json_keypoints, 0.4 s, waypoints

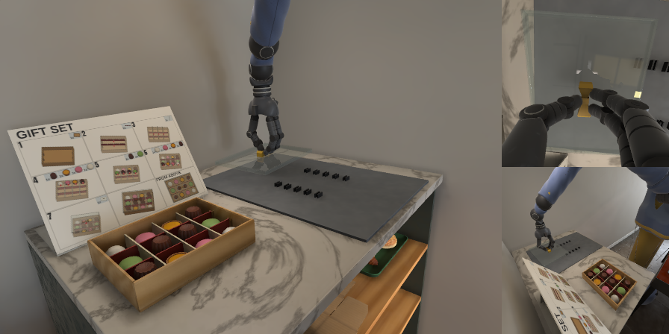R 58 -1120 956, 0 -1 -100, -62 78 -1, 10, tips 0 -16 175, 15 16 177, -15 16 177. Base. Camera 308 -107 1225, -18 -94 -30, -98 21 -6
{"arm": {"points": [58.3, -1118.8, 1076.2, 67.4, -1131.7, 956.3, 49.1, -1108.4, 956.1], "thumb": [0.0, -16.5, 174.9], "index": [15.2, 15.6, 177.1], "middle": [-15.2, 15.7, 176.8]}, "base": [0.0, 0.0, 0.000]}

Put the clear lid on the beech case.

{"arm": {"points": [115.8, -971.4, 1088.5, 122.9, -980.4, 968.6, 110.9, -964.4, 968.4], "thumb": [0.0, 3.5, 165.9], "index": [15.2, -1.2, 170.1], "middle": [-15.2, -1.3, 169.8]}}
